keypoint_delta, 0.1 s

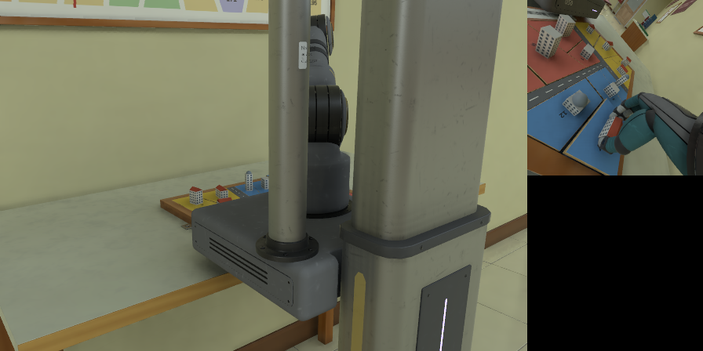R 64 331 1240, -1 100 3, -89 0 -46, 33, tips 13 16 105, 18 61 105, 3 62 105. Base. Camera 378, 0 27 96, 100 0 0

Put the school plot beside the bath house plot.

R501508499485501495511501509t500504499i500497499m500499499 B500500500
